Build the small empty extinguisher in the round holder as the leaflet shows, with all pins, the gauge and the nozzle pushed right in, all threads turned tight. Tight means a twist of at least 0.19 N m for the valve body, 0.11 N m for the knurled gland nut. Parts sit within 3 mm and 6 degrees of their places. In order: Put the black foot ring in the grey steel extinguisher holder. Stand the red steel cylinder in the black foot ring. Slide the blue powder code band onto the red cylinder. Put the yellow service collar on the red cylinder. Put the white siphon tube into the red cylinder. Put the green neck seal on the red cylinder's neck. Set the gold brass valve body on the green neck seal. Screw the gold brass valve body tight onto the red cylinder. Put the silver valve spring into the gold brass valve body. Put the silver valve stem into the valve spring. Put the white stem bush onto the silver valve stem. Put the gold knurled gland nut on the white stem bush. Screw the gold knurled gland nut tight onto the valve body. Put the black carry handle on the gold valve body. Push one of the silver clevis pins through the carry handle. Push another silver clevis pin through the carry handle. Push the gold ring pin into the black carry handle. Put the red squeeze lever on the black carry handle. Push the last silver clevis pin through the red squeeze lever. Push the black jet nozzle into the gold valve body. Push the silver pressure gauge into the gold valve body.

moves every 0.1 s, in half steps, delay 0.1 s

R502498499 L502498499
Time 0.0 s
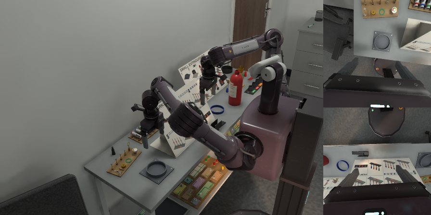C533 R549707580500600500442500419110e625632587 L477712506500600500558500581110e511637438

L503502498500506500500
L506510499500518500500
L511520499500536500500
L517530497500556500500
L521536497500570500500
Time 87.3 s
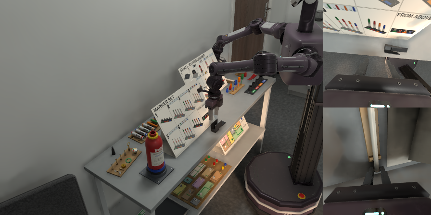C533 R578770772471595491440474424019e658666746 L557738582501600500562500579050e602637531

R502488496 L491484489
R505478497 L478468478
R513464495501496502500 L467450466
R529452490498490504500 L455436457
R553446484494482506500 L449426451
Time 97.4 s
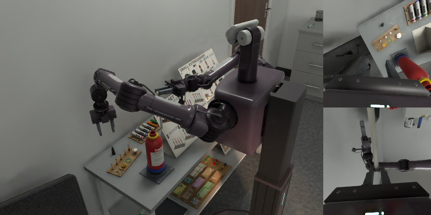C533 R483670543421482441560500420019e603660618 L421709520501600500593500536050e466626461

R496476472
R494464462
R496456456
R496454456
R496452456e469478497 Le500502509
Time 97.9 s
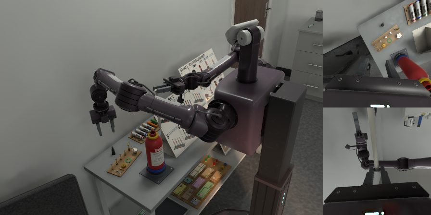C533 R482662534421483441560499420019e598658617 L421709520501600500593500536050e466626461

R496454456e469476497
R492460454e463478496
R487466452
R482480455501500502500
R479492459
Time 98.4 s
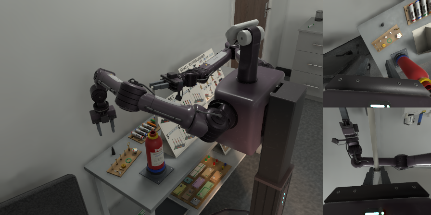C533 R479651522421482441560500420019e589652616 L421709520501600500593500536050e466626461

R482500471
R487506482
R495506491
R500502496
hold
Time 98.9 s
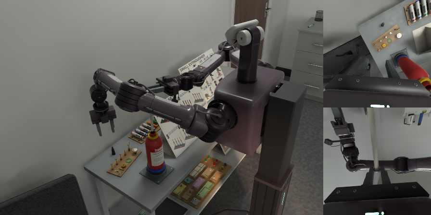C533 R474652516421482441560500420019e579654613 L421709520501600500593500536050e466626461

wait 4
R504498500
hold
R504498500
hold
hold
R502502499
R502508499
R502510499502500499500
R502510499e498498501
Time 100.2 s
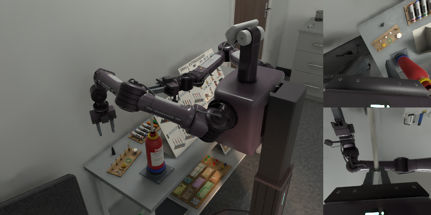C533 R474653516421482441560500420019e579654613 L421709520501600500593500536050e466626461

R502508499e498500501
R503506501e497500499
R503508501
R504510500
R504514500
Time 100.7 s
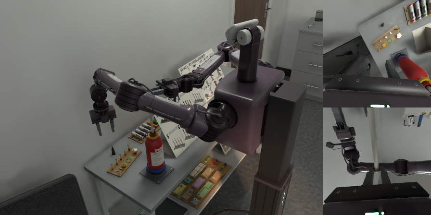C533 R474655516421483441560501420019e578654613 L421709520501600500593500536050e466626461

R503512501
R503514501
R502512499
R503506498
R504502500
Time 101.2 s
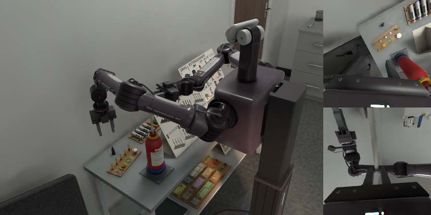C533 R474660516421483441560501420019e578657612 L421709520501600500593500536050e466626461

hold
hold
hold
R503512501
R503530501
R503550498
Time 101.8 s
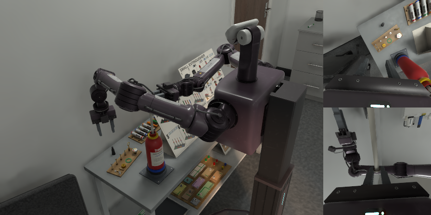C533 R474662516421483441560501420019e578659612 L421709520501600500593500536050e466626461

R503564498e490534494
R503574501e489536493
R503576501e491542492
R503576498e491546489
R503574498e494544490
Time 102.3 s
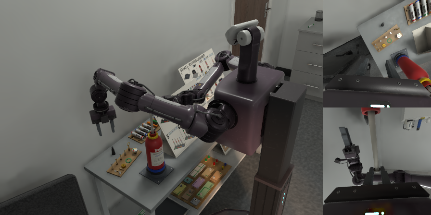C533 R474679516421483441560501420019e576668611 L421709520501600500593500536050e466626461

R504576500e492544486
R503574501e492540486
R503566501
R503556501
R503536501
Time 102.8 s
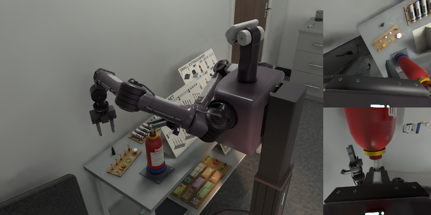C533 R474700516421483441560501420019e574679607 L421709520501600500593500536050e466626461

R502518499
R502508499
R503506501
hold
hold
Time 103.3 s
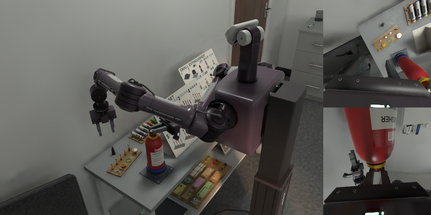C533 R474706516421483441560501420019e574683606 L421709520501600500593499536050e466626461

R504498500500500500515 L504498500500500500496
hold
hold
R502498499
L502498499
hold
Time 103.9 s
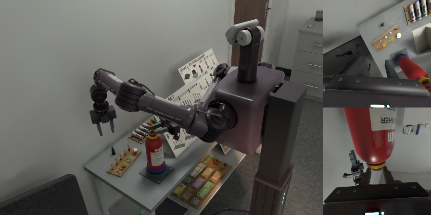C533 R474706516421483441560500420034e574683606 L421709520501600500593499536046e466626461

L504500500
R510500506 L509512504
R519502512501500502500 L513530511
R531506522507502505500e521490513 L520556519
R542510534518504508500e530478520 L526578526
